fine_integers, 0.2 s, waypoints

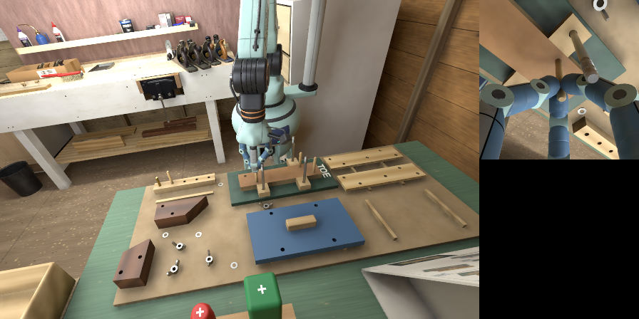R 417 -142 107, 2 -3 -100, 26 -97 3, 3, tips 0 -8 146, 9 5 146, -8 4 146. Base. Camera 917 -214 522, -79 5 -61, 14 98 -11
41733,-14227,10691,30827,4046,318,281,0,-807,14558,927,528,14628,-838,442,14600,0,0,0

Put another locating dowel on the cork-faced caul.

41721,-14224,9885,30828,4048,306,0,0,-108,14269,-81,-14,14031,167,-79,14004,-1,-17,0
